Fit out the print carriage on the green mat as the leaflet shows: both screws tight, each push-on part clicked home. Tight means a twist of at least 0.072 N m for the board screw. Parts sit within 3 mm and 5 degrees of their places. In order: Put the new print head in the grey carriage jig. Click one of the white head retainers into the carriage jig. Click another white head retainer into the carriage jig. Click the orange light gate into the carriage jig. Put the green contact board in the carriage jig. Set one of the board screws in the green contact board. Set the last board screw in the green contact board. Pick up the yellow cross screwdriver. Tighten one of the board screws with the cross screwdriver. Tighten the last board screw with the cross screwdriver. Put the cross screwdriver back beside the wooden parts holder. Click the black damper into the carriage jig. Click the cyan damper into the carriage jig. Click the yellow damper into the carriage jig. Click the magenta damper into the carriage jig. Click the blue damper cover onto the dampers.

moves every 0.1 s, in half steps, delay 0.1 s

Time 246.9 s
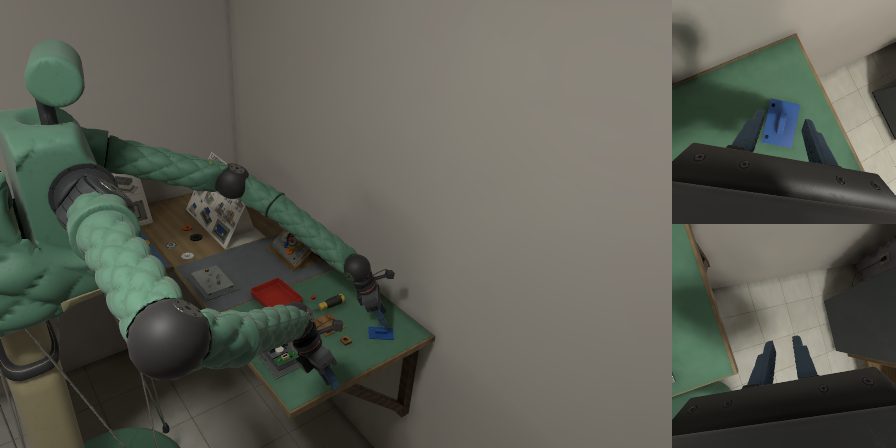C529 R509750491545589493552468421025e441630399 L551777589547588499497500400053e418680641

L495498498
hold
L496500500500500500485
L496512498
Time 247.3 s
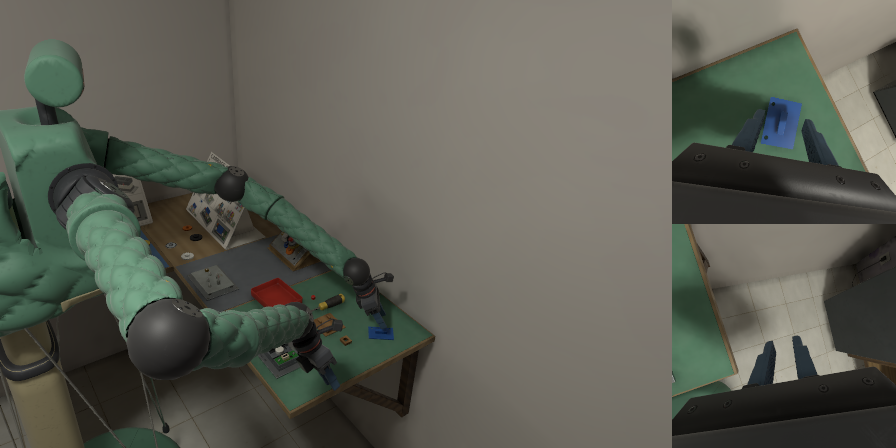C529 R509750491545589493552467421025e441630399 L551778589547588499497500400053e418681641

L495524496
L494530495
L496528500
L496528500
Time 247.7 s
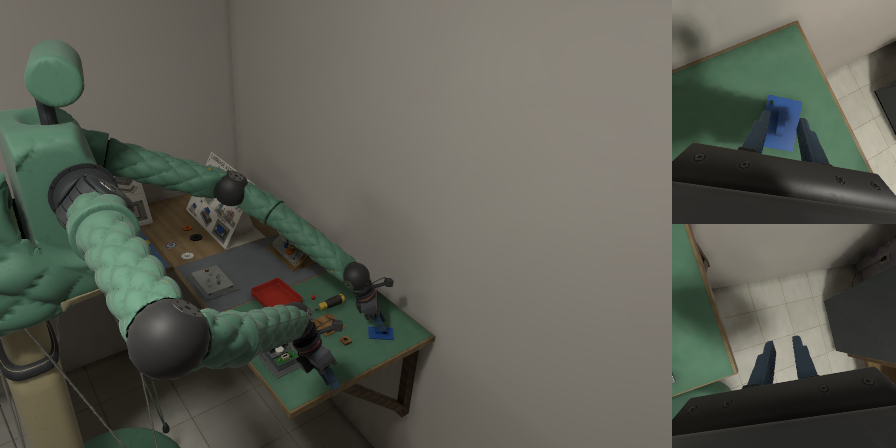C529 R509750491545589493552468421025e441630399 L551783588547588499497500400038e418684637

L494522499
L494510499500500500500
hold
hold
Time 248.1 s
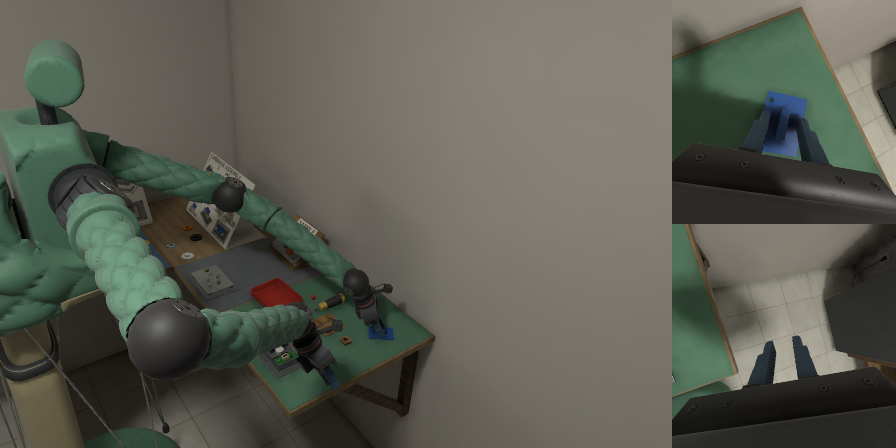C529 R509750491545589493552468421025e441630399 L551789589547588499497500400038e417688634

hold
L496494500500500500462
hold
hold
hold
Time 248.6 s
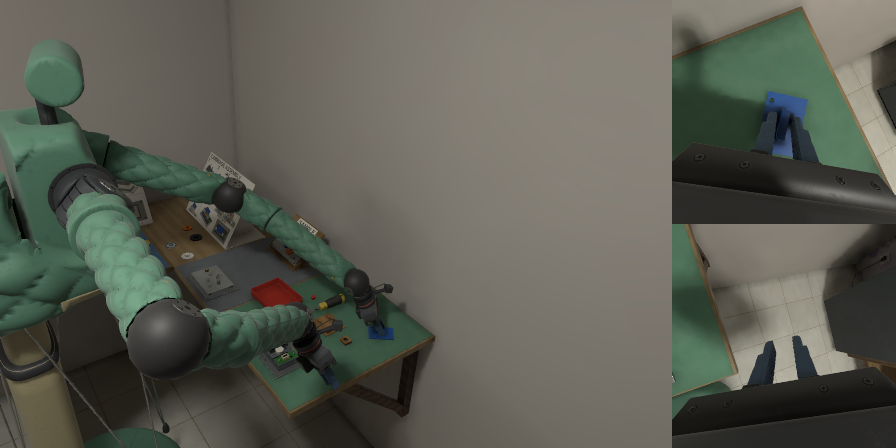C529 R509750491545589493552468421025e441630399 L551789589546589499497500400021e417688634

hold
hold
L496480500
L496452500
L495424502
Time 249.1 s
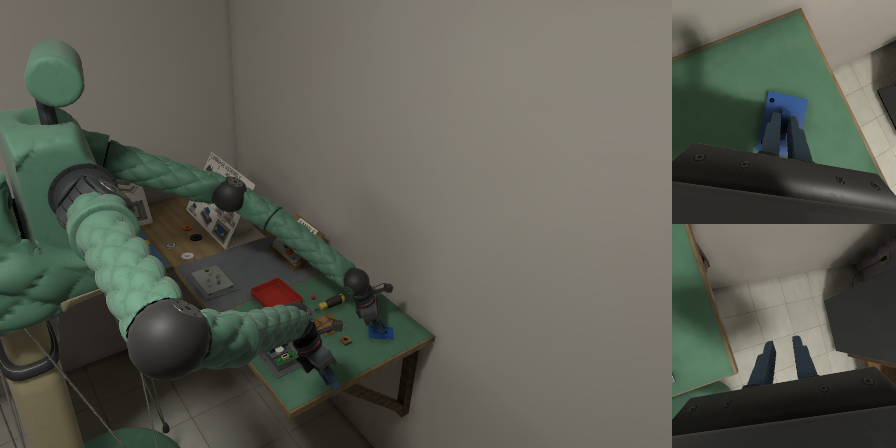C529 R509750491545589493552468421025e441630399 L551787588547588499497500400010e417687634

L495406502
L483402499500504500500
L465404491501510498500
L439422485503516497500e496448557
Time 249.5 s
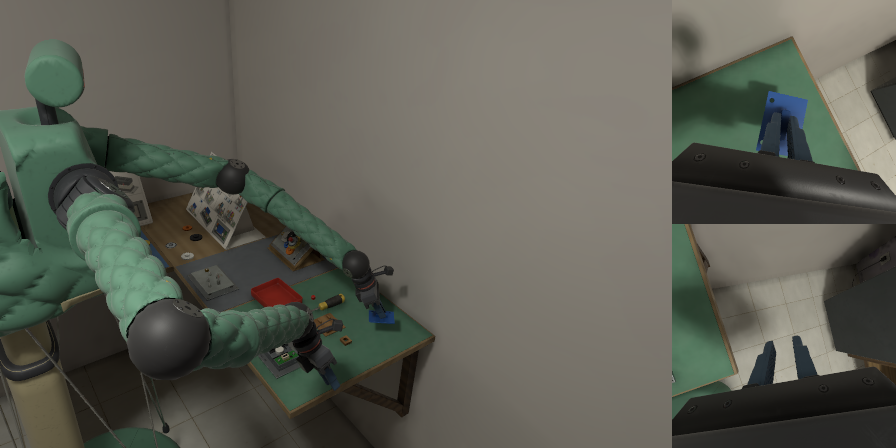C529 R509750491545589493552468421025e441630399 L549769588547588498496500400010e418676645

L414446481503524497500e489456563
L396466477505528498500
L388480475505530498500
L389486474507530499500
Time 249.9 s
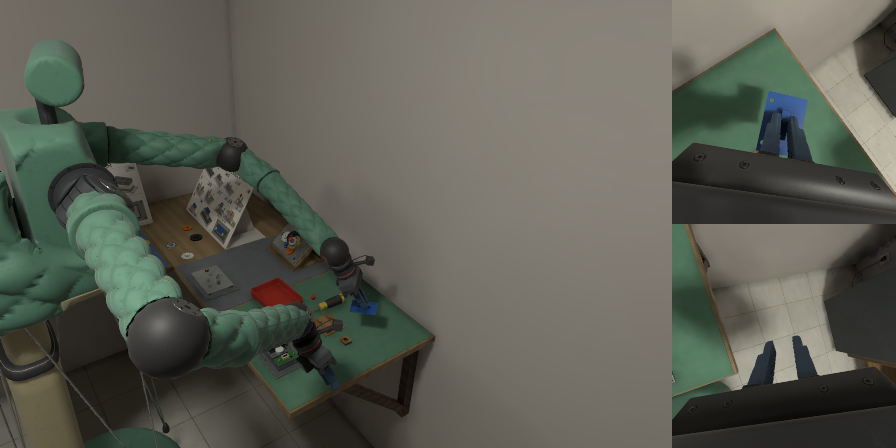C529 R509750491545589493552468421025e441629399 L532759584549587493479504402010e415664662

L386490475509532500500
L388494475508532501500e488478532
L384498474508532501500e486478531
L386502475505532502500e485488528
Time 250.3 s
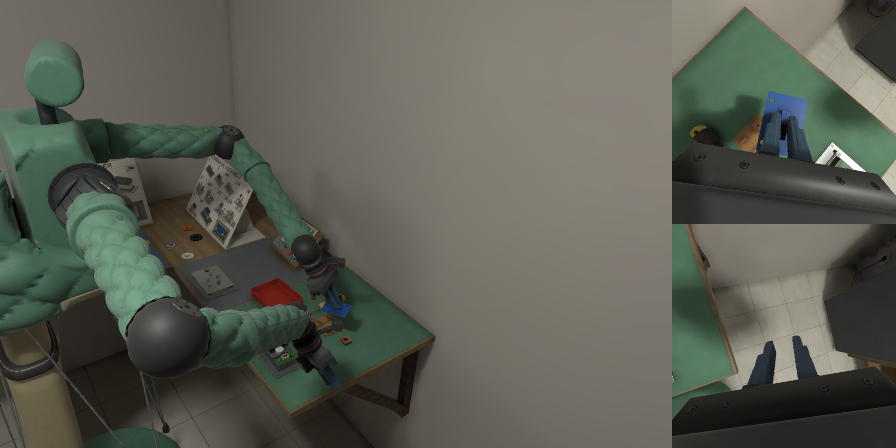C529 R509750491545589493552468421025e441630399 L510757579547587488458510410010e410658674

L383506473502534505500e487488525
L385510474499534506500e484496526
L387512473497534507500e486498522
L385518472492534507500e482504525
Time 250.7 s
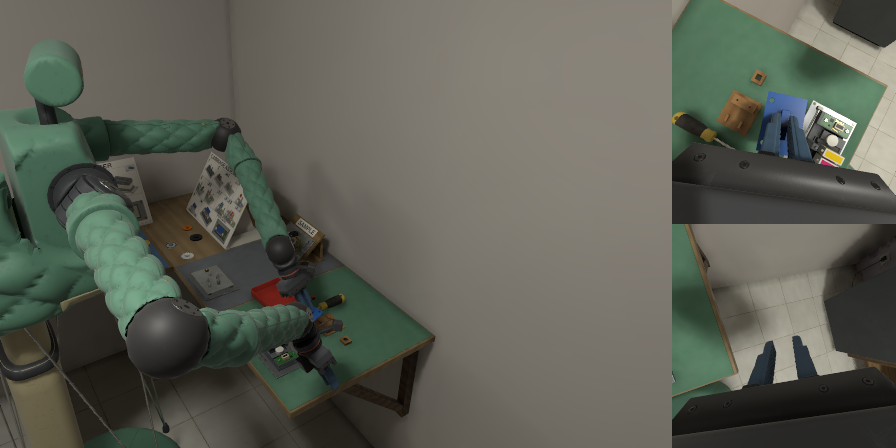C529 R509750491545589493552468421025e442630399 L486758573541589479438510422010e405654682

L390520472490534508500e487504518
L407526477490530508500e490510513
L433534483491522505500e493522506
L460530491494512504500
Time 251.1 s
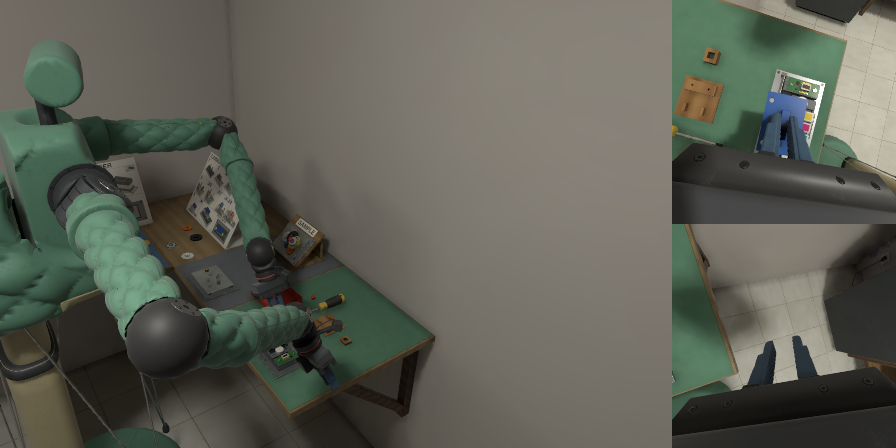C529 R509750491545589493552468421025e441630399 L468762569532589466424503436010e401655688

L480518495
hold
hold
hold
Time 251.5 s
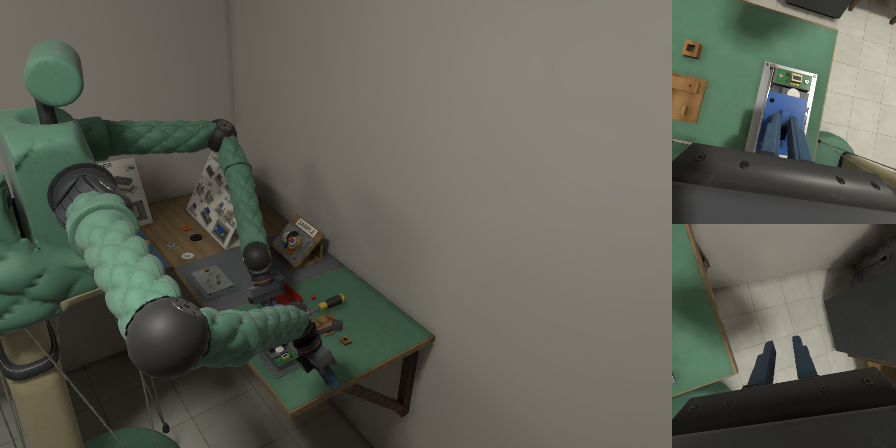C529 R510750491545589493552468421025e442630399 L463767567528588462420500440010e400658688

L497504503
L498510504503502499500
L498514504
L499512502
L497512501
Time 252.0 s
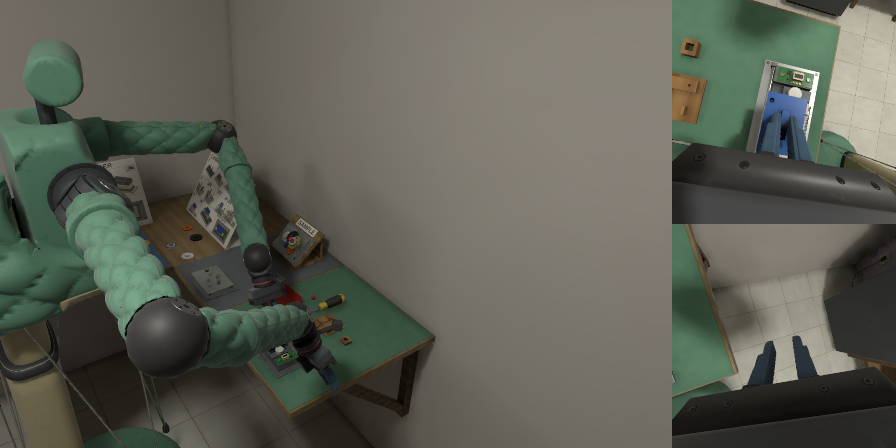C529 R509750491545589493552467421025e442630399 L464769568528589463420500440010e401659688

L497512501
L497512501
L497516501
L497518501
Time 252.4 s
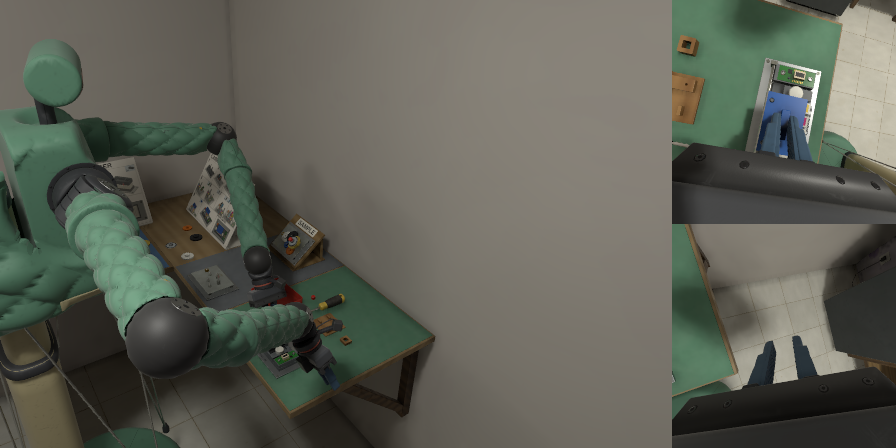C529 R509750491545589493552467421025e442630399 L464770568528588463420500440010e400660688

L497516501e508508486
L497506501e510498487
L497496501e509494489
L497494501e505500494
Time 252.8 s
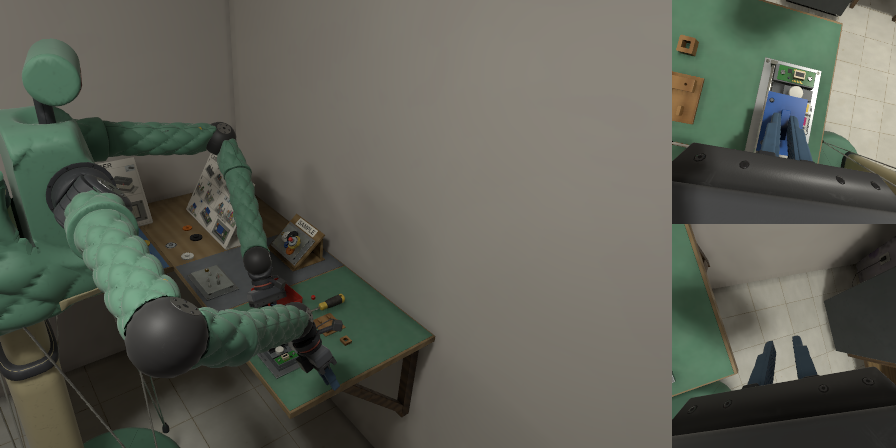C529 R509750491545589493552467421025e442630399 L464771568528588463420500440010e401660688

Le505498494
hold
hold
L496496500500500500500
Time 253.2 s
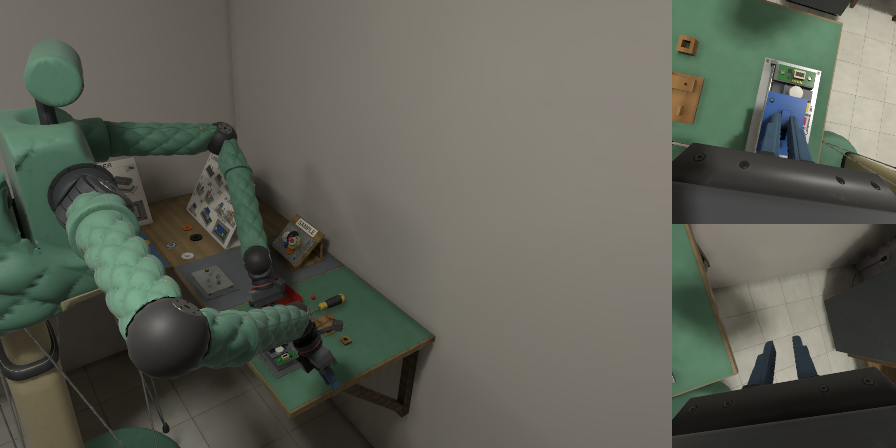C529 R510750491545589493552468421025e442630399 L464771568528588463420500440010e400660688

hold
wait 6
L497496501500500500525
hold
hold
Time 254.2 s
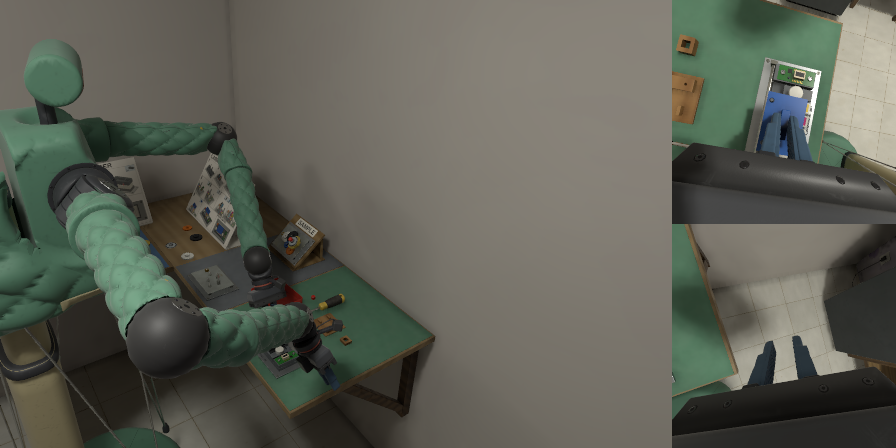C529 R509750491545589493552468421025e442630399 L464771568528588463420500440010e400660688

L496498500
hold
L496482505503498499500
L498454514503498497500
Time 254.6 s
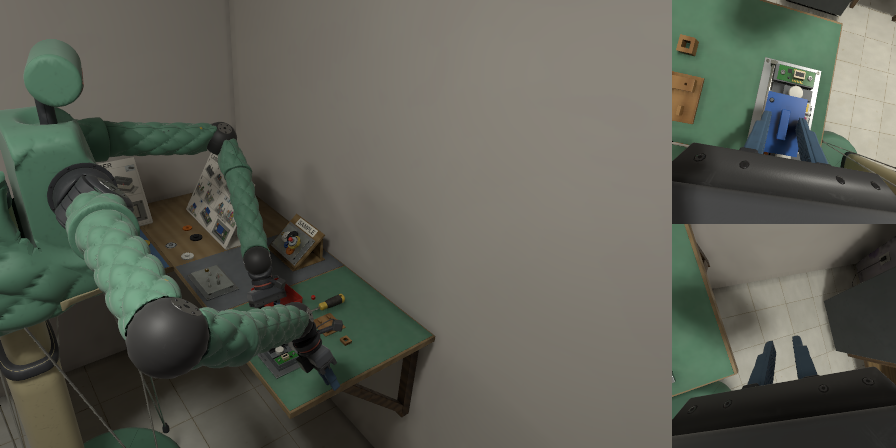C529 R509750491545589493552468421025e442630399 L463771568528588463420500440035e400660688

L497438540509498495500e494448517
L495438573518496490500e488430525
L493450593523494488500e481432531
L494458605525494489500e472444538
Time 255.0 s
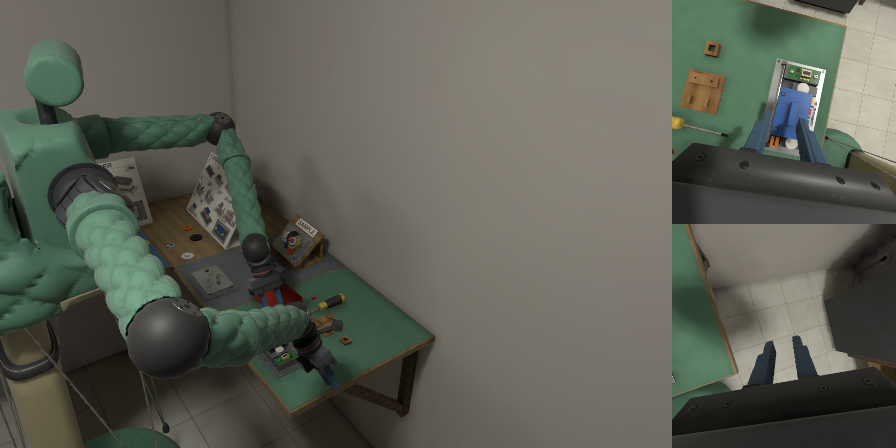C529 R510750491545589493552468421025e442630399 L464762573531589467421505439035e398651693

L493468607522494490500e471450535
L493470611523494488500e469448534
L491478612522496490500
L493476611521496492500
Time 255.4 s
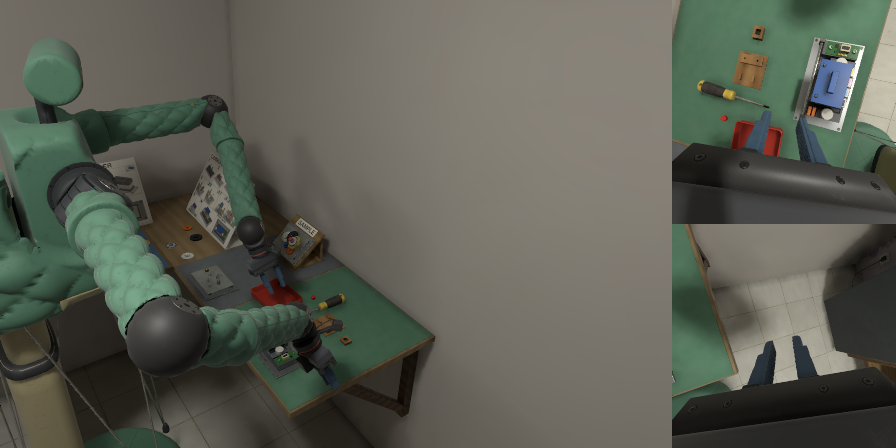C529 R509750491545589493552468421025e442630399 L462754598540590486425524438035e390639702

L492484613521494492500e463468534
L492488613521494492500e464472530
L493490602519496493500e470476523
L493494578513498495500e476484518
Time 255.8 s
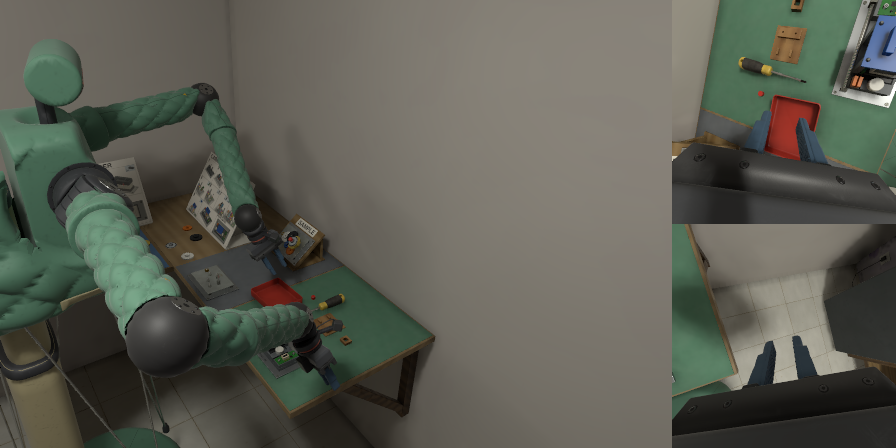C529 R509750491545589493552468421025e442630399 L462750621546589501429537440035e380632711

L494496548511498496500e490492508
L497498521505498498500e503498497
Le510504492
hold
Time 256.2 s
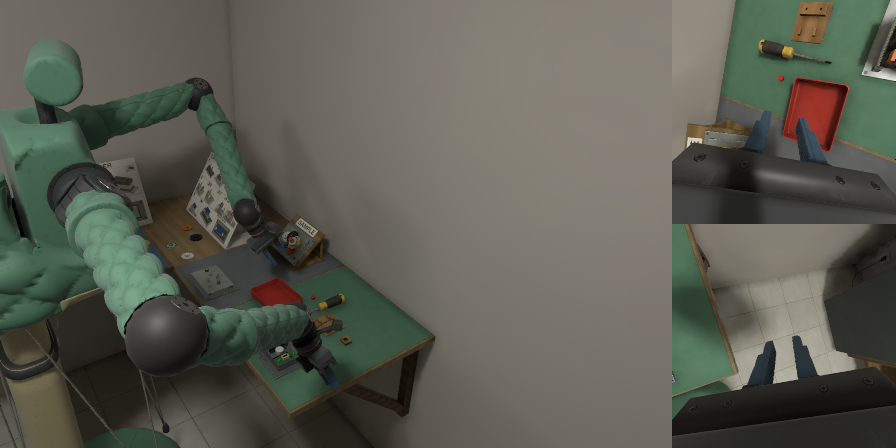C529 R509750491545589493552467421025e441630399 L461750633548587507431543442035e376629714

hold
hold
hold
L496496500
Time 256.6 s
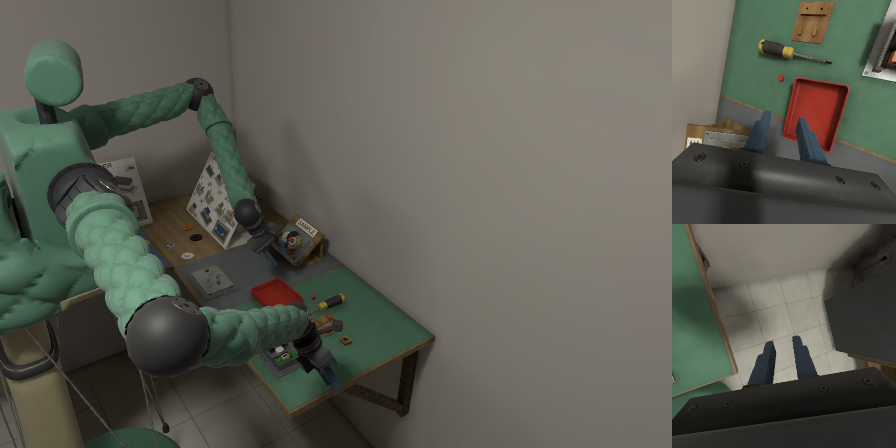C529 R509750491545589493552468421025e442630399 L461750632548587508431543442035e376629714

hold
hold
hold
hold
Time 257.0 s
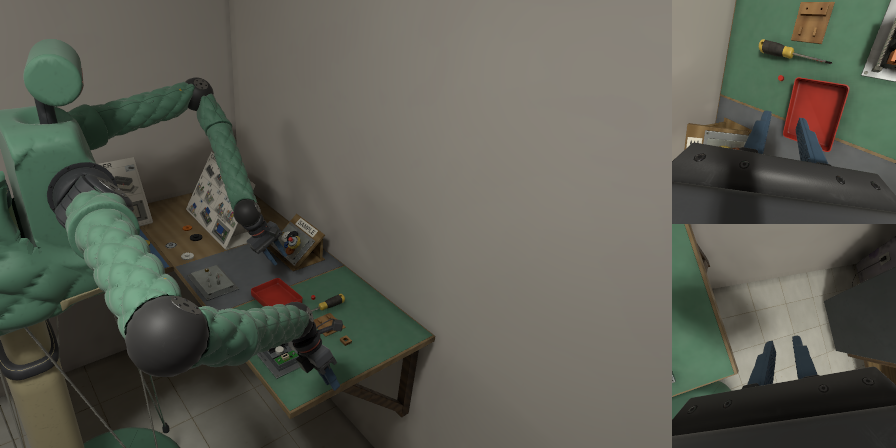C529 R509750491545589493552468421025e442630399 L461750632548587508431543442035e376629714

hold
hold
hold
hold
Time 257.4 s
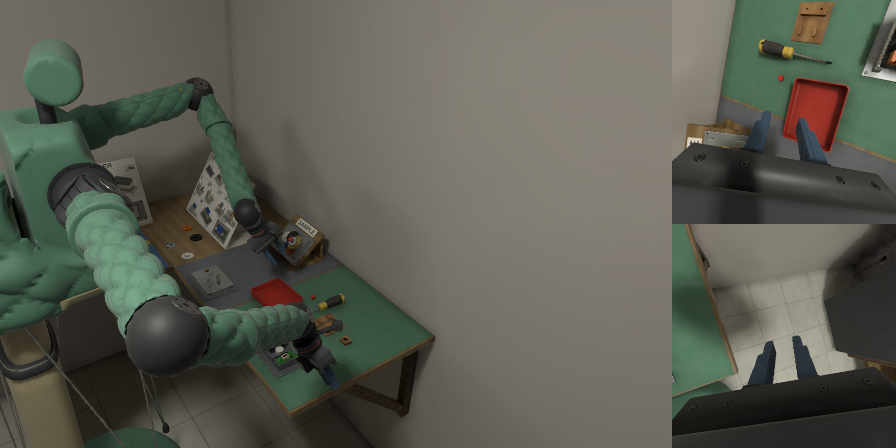C529 R509750491545589493552468421025e442630399 L461750632548587508431543442035e376629714

done
